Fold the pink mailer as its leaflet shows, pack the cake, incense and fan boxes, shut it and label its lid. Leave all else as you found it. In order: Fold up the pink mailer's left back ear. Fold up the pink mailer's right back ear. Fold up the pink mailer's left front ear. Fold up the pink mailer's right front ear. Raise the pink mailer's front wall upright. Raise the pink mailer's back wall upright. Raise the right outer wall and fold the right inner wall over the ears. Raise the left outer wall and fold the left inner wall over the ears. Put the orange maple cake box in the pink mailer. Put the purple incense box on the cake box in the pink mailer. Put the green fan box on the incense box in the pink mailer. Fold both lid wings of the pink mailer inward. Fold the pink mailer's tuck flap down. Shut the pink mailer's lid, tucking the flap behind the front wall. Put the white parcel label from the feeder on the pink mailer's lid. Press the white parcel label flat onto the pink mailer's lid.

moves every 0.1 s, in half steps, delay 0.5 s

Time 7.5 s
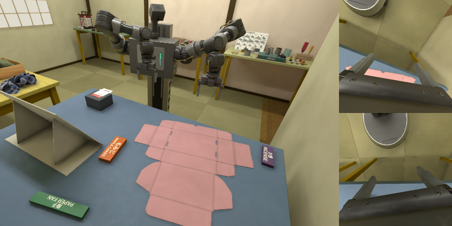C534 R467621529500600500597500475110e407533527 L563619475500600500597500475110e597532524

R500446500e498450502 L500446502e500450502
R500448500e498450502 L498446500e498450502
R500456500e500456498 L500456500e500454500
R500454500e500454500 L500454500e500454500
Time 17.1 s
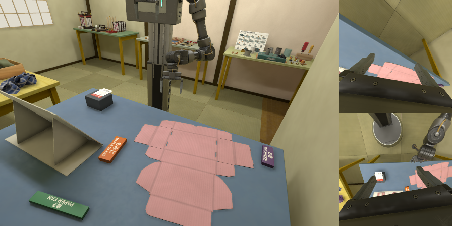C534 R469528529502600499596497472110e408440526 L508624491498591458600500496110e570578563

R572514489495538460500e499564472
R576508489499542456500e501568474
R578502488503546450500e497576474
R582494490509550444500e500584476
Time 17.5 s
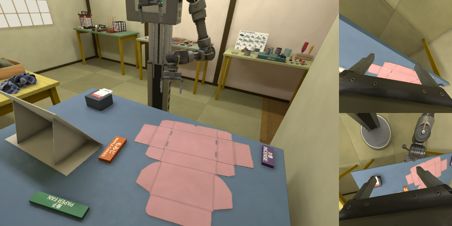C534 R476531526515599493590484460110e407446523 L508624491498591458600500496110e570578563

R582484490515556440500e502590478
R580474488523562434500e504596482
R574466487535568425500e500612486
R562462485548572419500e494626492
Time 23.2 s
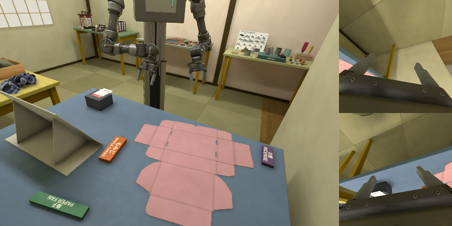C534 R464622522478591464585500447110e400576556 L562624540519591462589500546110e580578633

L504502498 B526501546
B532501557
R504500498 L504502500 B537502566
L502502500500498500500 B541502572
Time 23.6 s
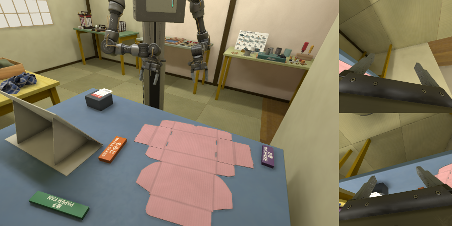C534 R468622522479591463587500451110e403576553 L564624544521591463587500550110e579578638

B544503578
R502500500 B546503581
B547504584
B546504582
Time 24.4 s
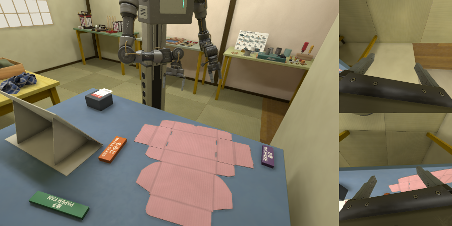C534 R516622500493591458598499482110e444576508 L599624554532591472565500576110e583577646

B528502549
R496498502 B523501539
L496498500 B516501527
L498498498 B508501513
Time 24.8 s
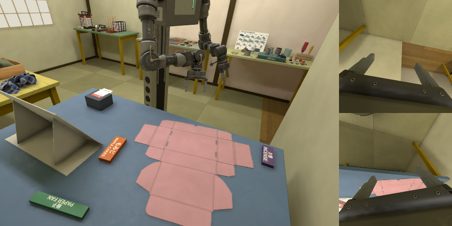C534 R551622495502591458600500505110e479576487 L620624566537591480546500589110e583578653

R494500498 L498498498 B504501503
L498498498500502500500 B504501493
R496498500 L498498500 B508501484
B513500474
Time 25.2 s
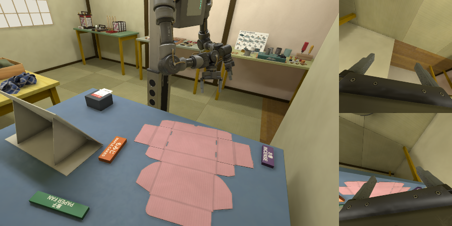C534 R575622497509591459598500520110e505576477 L632625577540591486532500595110e581578657

L504502498 B519500465
R504502496 B524500456
L502500496 B528499448
R498500498500502500500 B531499439
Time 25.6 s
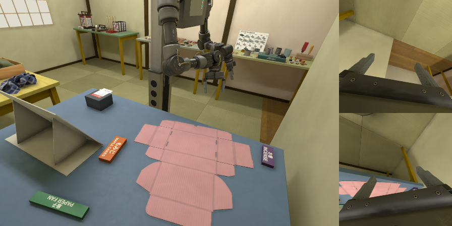C534 R578622496509591459598500522110e508576475 L634624578540591487531500595110e582578656

B534498432
B537498427
L500502498 B541497420
R500502498 B544497418
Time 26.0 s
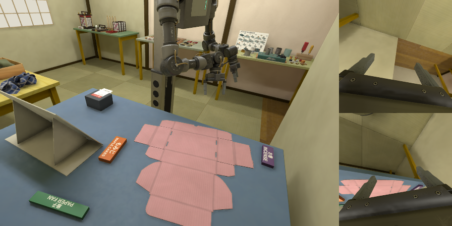C534 R577622487506591458599500514110e506576472 L640624563539591483539501592110e594578646

L500500496 B546496413
B546496412
B547496411
B548496412
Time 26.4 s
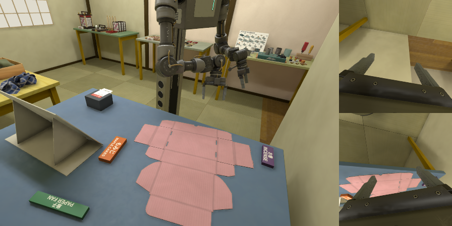C534 R570622470498591458600500495110e498575468 L646624533535591476555501583110e616578623

B547495412
B546495412
B546496416
B544496422
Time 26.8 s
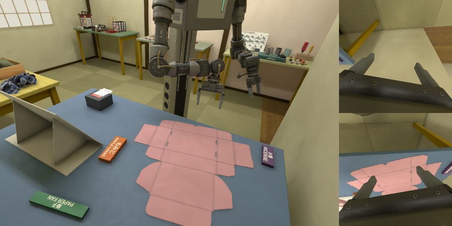C534 R558622448488591460596500471110e487575464 L647624492528591469573501568110e638578587

B542496424
B539496429
B536497436
B533497443
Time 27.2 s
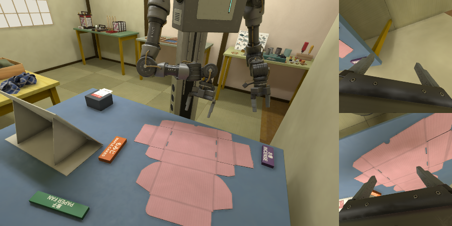C534 R539622430478591464585500448110e474576463 L636624450519591463588501547110e652578543

L500500504 B529498449
B525498457
B520498464
R502498502 L502498502 B516498471
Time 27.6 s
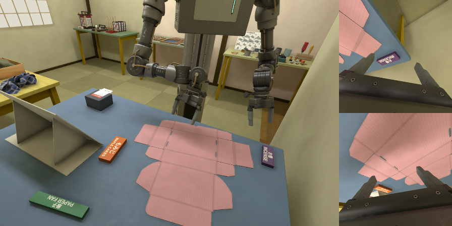C534 R519622418471591470572500430110e463576465 L618624416511591459596500527110e654578503

L502498502 B511499481
B506499489
R502498500 L504498504
hold
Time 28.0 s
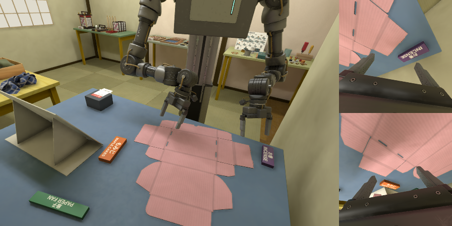C534 R504622412467591474560500420110e456576467 L601625395505591458599500512110e651578476

hold
L498500500
hold
hold
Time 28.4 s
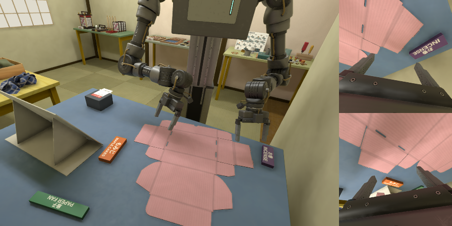C534 R498622410465591476556500417110e453576467 L594624387502591458600500506110e648578465

hold
hold
R494498484506486496480 L492502488506506500480 B500500500
R487498464512474492460 L486506474512510498460
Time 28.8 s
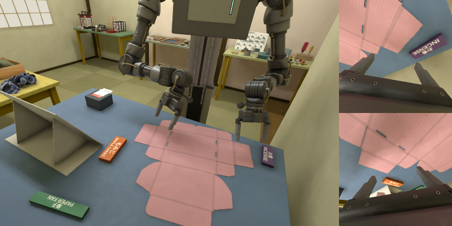C534 R498622410465591476555500417110e453576467 L594624387502591458600500505110e648578465

R483500454516466490500 L477510470518512498500
R483500454516466490460 L479508468518512498460
R491500454514466490469 L479508468518512498467
R501498452514466490463 L483508468518514498462
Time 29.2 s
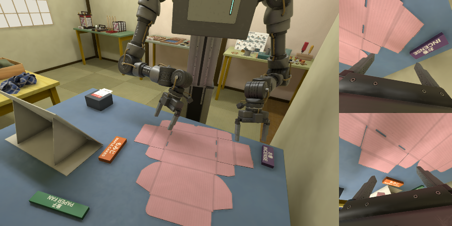C534 R498622410465591476555500417110e453576468 L594624387502591458600500505110e648578465

R515500454514464490500 L483508468518514498500
R525500456516464490472 L481510468518514498471
R533506461516466490500 L479510468516512498500
R535510465516466490486 L481512470516512498485
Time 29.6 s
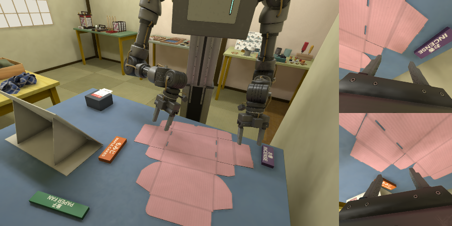C534 R495622402475595479570503429065e460579473 L590626382500594467600499497067e628584467

R533520471514466490500 L483514472518512500500
R528528475512468490500 L484516474516514500500
R520540484510476494500 L484520476514512498500
R512546490506488496500 L488526478512510498500
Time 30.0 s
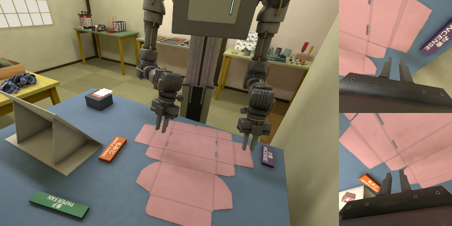C534 R497622393487598485586503448014e475582472 L587628376499598479599499488015e614584459

R504550494 L492532484
R502550496 L494536490
R500550498 L498540494
R500546498 L498536496
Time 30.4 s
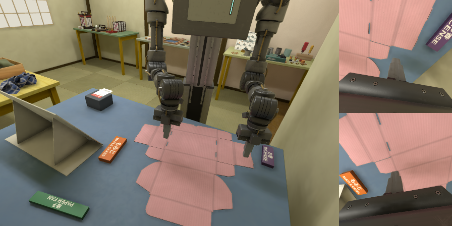C534 R503625387497600493595501469000e487581466 L583630370498600491598500479000e607582449

R500530498 L500524498500500500500
hold
R500500500
hold
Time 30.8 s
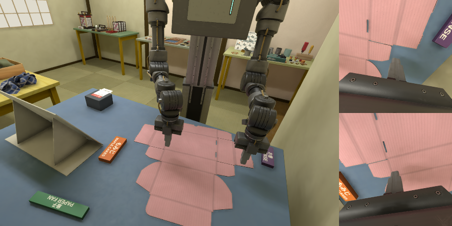C534 R505635385499600496597500475000e489580464 L581637367499600496597500475000e605580443

R500500502500498500500 L500500502
hold
hold
R502514500 L496518500500500498500
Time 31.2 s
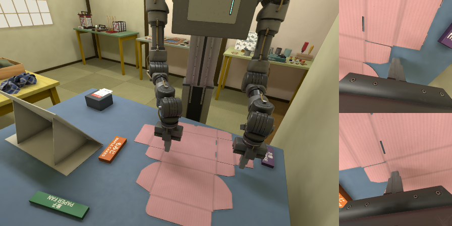C534 R505641385499600496597500474000e489580463 L581642366499600496597500475000e606579441

R502528500 L496532502500500496500
R502530500 L496534502
R500520498 L498522500
R500512500 L500514498
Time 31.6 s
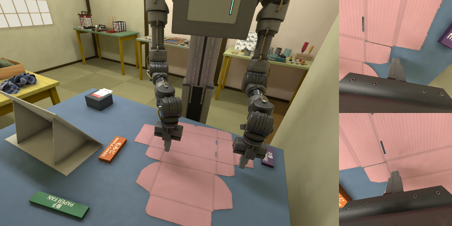C534 R505641385499600496597500475000e489580463 L581642366499600496597500475000e606579441

R500510502 L500508500
R500508502 L500506500
R500506500 L498506500
R500506498 L500506500
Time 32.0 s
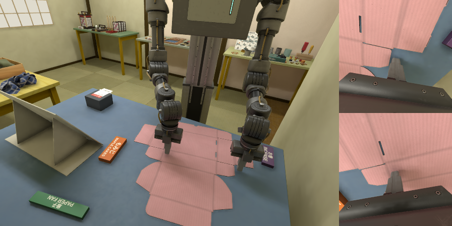C534 R505646385499600496597500475000e489580463 L580647366501600496597498475000e606579440

R500506498 L500504500
R500506500 L496502502
R500506502 L490502504
R500508502 L484502504
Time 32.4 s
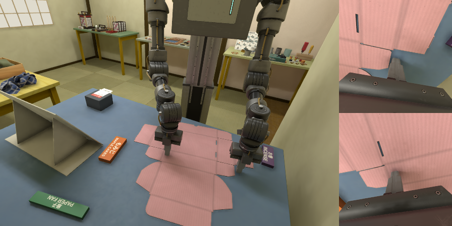C534 R505648385499600496597500475000e489580462 L580649366501600496597498475000e606579440

L484500504
L488494502
L488486502500500500500
L488476502
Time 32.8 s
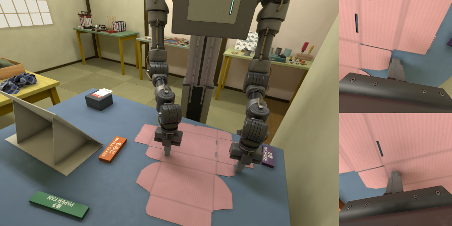C534 R505649385499600495597500475000e489579462 L580649366501600496597499475000e606579439

L484470502
L478464504
L474462505
L466462507
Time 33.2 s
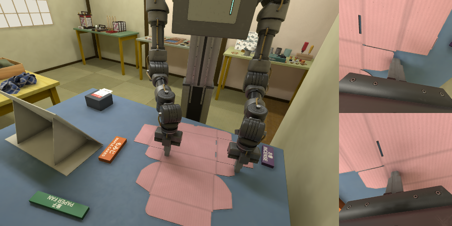C534 R505649385499600496597500475000e489579462 L578649367501600496597498475000e606579439

L460464509
L454468511
L452476511500500504500
L452486511496500506500
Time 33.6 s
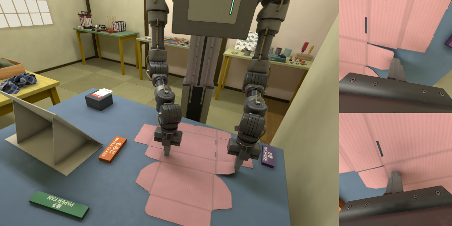C534 R504649385498600496597501475000e488579462 L577644367502600496597497475000e605579440

L456490509492500508500
L450494513490500510500
L438500515488500508500
L434514515486500508500
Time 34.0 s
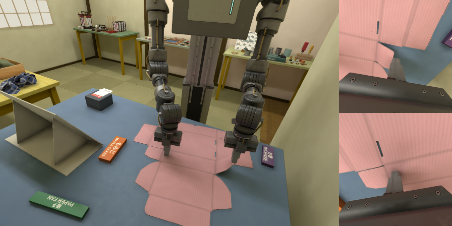C534 R504649385498600496597501475000e488579462 L572635368502600496597497475000e603579441

L440526513486500506500
L456540511
L470544507
L488538502500500502500
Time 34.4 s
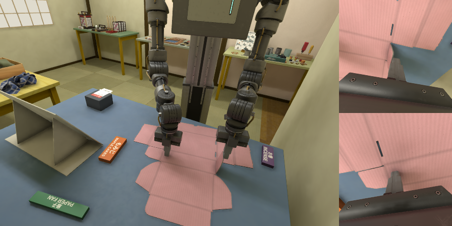C534 R505649385499600496597500475000e489579462 L562633371497600491597500475000e601580444

L496524500
L502512500
hold
hold
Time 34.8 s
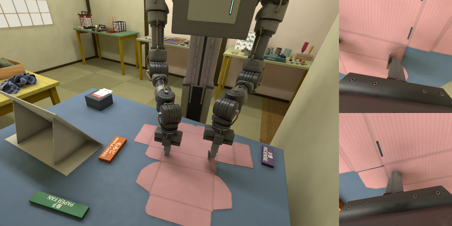C534 R505649385499600496597500475000e489579462 L551637374494598483597502475000e600580446

hold
R486482504
R470462509
R444462513
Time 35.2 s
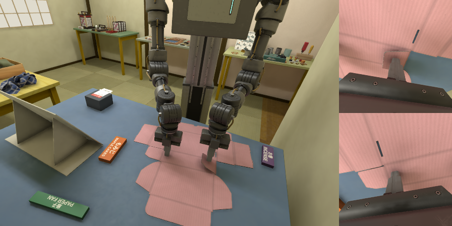C534 R505649385499600496597500475000e489579462 L549643374493598483597503475000e600580445

R426484519 L500500500
R414498524
R414500522
R416500522
R420500520
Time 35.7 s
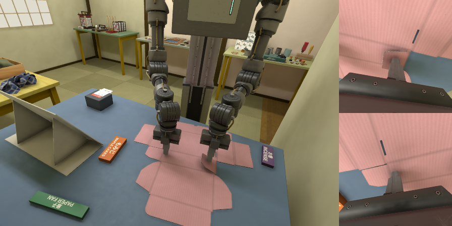C534 R502645386499600496597500475000e488580464 L549643374493598483597503475000e600580445

R452512513500500504500
R484522502
R502526498
R502520498
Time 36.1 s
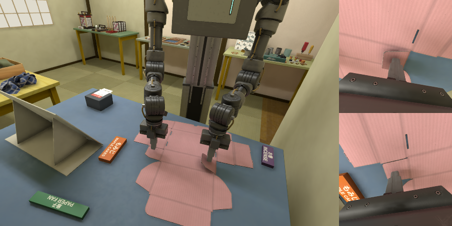C534 R487643390499600496597500475000e484582469 L549643374493598483597503475000e600580445

R502512500
R500510500 L498502500
R500508500 L494512502
R500508500 L490520502
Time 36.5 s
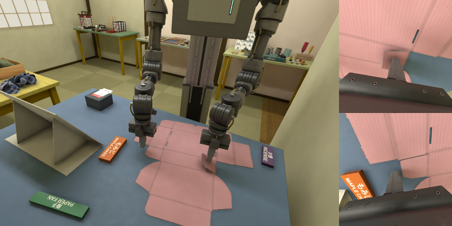C534 R477645392498600495597501475000e481582472 L549643374493598483597503475000e600580445

L492522502
R502504500 L494516500
R506502500 L498512500
R512502498 L500510500
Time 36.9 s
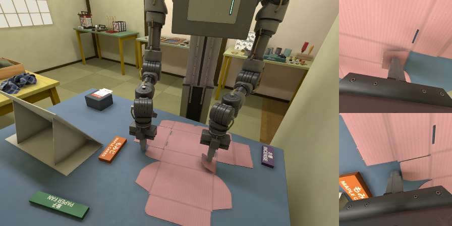C534 R477648392498600496597501475000e480582471 L549643374493598483597503475000e600580445

R516500496 L500510500
R516500496
R512494496
R512486496
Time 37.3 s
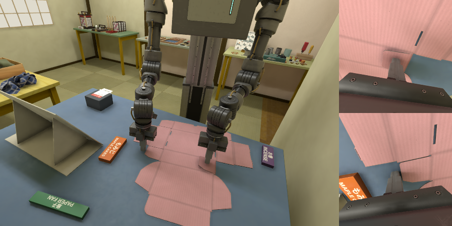C534 R477649392498600495597501475000e480582471 L548647374493598483597503475000e598579445

R512476496
R516470496 L498510502500500500500
R522464494
R526462491
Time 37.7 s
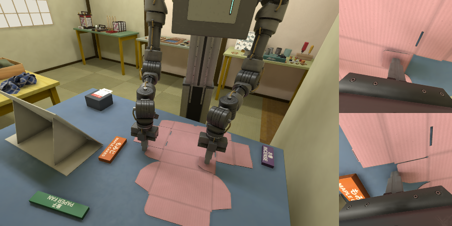C534 R479649392497600496597502475000e480582471 L548647374493598483597503475000e598579444

R534462489
R538466489
R544470487
R548476487
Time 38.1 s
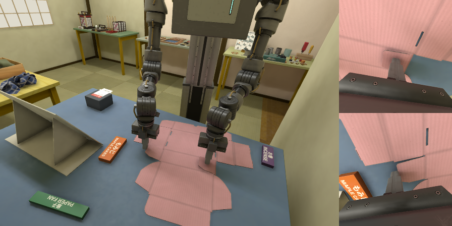C534 R480645392497600496597502475000e481582471 L548647374493598483597502475000e598579444

R550486487496500494500
R544490487492500492500 L498510502
R550494485488500492500
R560498483486500492500
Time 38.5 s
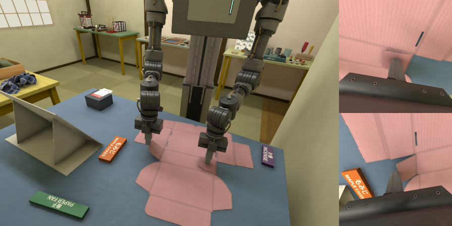C534 R484637391496600495597502475000e482582470 L548647374494598482597502475000e599579444

R564514483484500492500
R558528485486500494500 L500508502
R544540489492500496500 L502498502
R530546491 L504486500
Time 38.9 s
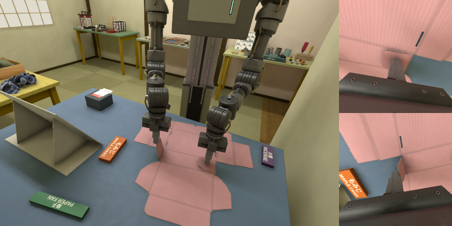C534 R493633388499600493597499475000e486582469 L548647374493598483597502475000e598579444

R516544494 L510472498
R510540498 L518464496
R506530500 L524462494
R504522500 L528464493502500500500
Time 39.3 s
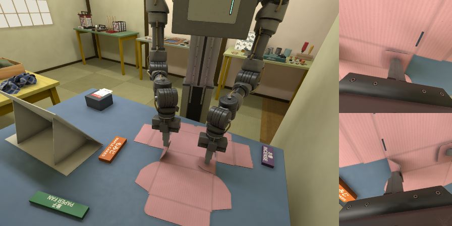C534 R504635385503599483597493476000e489582471 L548647374493598483597502475000e598579444

L532470491506500498500
R500504500 L538476491510500496500
L542484489512500494500
L544492489512500494500
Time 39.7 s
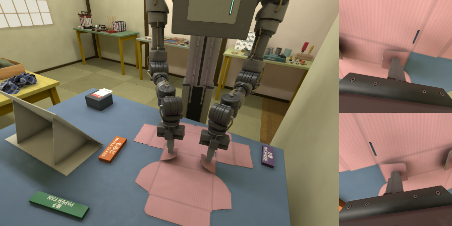C534 R509644384504598482597491475000e489582469 L549642374493598483597502475000e600580445

L530498491
L514498496
hold
hold
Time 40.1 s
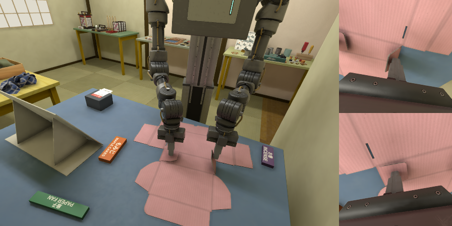C534 R509647384504598482597491475000e489582469 L556636372494599486597502475000e601580446

hold
hold
hold
hold
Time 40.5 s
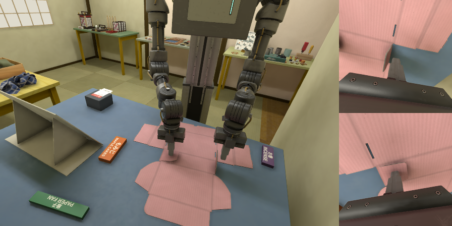C534 R509647384504598482597491475000e489582469 L562635371497600491597501475000e600580444

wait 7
R496488500
R490474502
R480460504
R472456509
R462458511504500502500
